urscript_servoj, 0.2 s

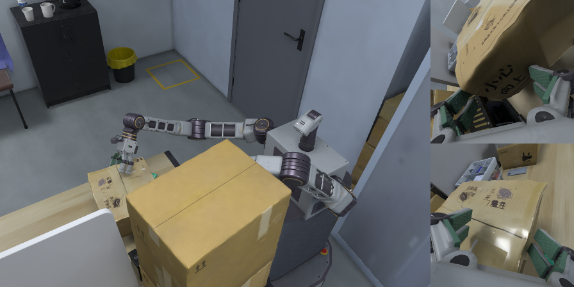R joints 68 46 -28 73 -101 81 18, 766 -380 226, 59 46 -66, 9 -85 -52, 112. L joints 140 -10 -131 88 -92 46 65, 661 -148 173, 79 -6 -61, -38 -82 -42, 107. Torso joints 113. Camera 1049 777 1468, -41 -60 -68, -84 54 3
servoj([1.1828, 0.8085, -0.4964, 1.2766, -1.7567, 1.4181, 0.3172]) # right
rq_move(0) # right
servoj([2.4463, -0.1675, -2.2809, 1.5310, -1.6022, 0.8068, 1.1318]) # left
rq_move(11) # left
set_torso([0.113])

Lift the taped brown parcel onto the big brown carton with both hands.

servoj([1.1664, 0.7972, -0.4840, 1.3020, -1.7344, 1.4092, 0.3840]) # right
servoj([2.4299, -0.2072, -2.2747, 1.4870, -1.5956, 0.8279, 1.0809]) # left
rq_move(27) # left
set_torso([0.137])
